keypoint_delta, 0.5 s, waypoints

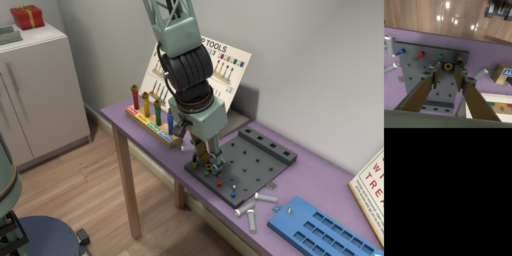R 57 609 661, 19 97 18, -67 0 74, 39. Camera 637, 1 59 80, 100 -1 0

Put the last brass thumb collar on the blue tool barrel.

R500500500474500529526500471
